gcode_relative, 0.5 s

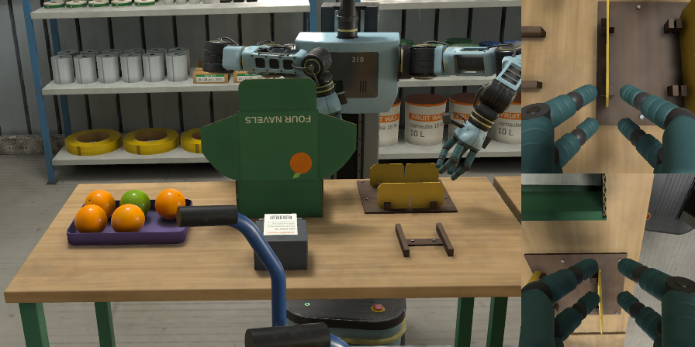R 406 -7 151, -5 25 -97, -99 -14 1, 17, tips 19 -17 131, 19 17 131, -19 17 131, -19 -17 131. L 524 284 114, 6 -50 -87, -99 -13 0, 20, tips 19 18 131, 19 -18 131, -19 -17 131, -19 18 131. Base. Camera 2299 111 792, -92 -16 -36, -16 99 -3

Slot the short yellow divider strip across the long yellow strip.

T1 G91 G1 X0.7 Y98.4 Z-20.1
T2 G91 G1 X0.1 Y0.3 Z-0.2 A0.0 B0.0 C0.0 S20.1
